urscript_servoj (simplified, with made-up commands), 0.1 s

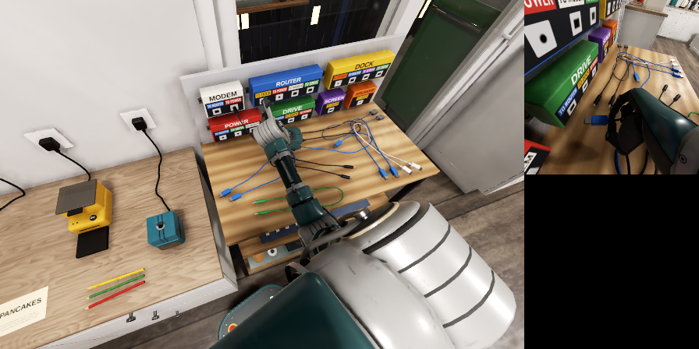R joints 11 13 10 94 -28 -89 104, 515 -426 42, 44 -11 -89, -33 -94 -5, 0, tips 16 38 106, 20 52 108, 6 45 62, -10 43 56, -22 42 51. Torso joints 757. Base. Head -34 57. Camera 111 -43 664, 44 -30 -84, -57 -83 0
servoj([0.1993, 0.2213, 0.1812, 1.6487, -0.4856, -1.5553, 1.8084])
rq_move(255)
set_thumb([0.016, 0.038, 0.106])
set_index([0.020, 0.052, 0.108])
set_middle([0.006, 0.045, 0.062])
set_ring([-0.010, 0.043, 0.056])
set_little([-0.022, 0.042, 0.051])
set_torso([0.757])
set_base([0.000, 0.000, 0.0000])
set_head([-0.6004, 1.0001])

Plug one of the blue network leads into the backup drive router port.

servoj([0.2225, 0.2235, 0.1773, 1.6167, -0.4873, -1.5481, 1.8111])
set_thumb([0.019, 0.046, 0.102])
set_index([0.021, 0.044, 0.103])
set_middle([0.006, 0.045, 0.063])
set_ring([-0.010, 0.044, 0.055])
set_little([-0.021, 0.041, 0.052])
set_base([0.000, 0.000, -0.0001])
